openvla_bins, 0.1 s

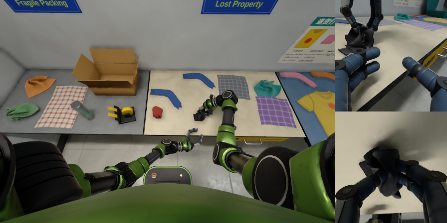R 264 9 968, -11 45 89, 98 21 2, 6, tips 0 -11 146, 12 11 148, -12 13 147. L 207 149 897, 75 -54 38, 66 67 -35, 32, tips 0 25 145, 12 -24 146, -12 -24 147. Base. Head 0 62. Camera 1712, 0 -47 -88

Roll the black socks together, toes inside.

127 127 127 127 137 123 0 128 128 128 128 128 128 128 128 128 128 128 128 128 128 128 65 128 128 128 128 128 128 128 128 128 128 128 128 128 128
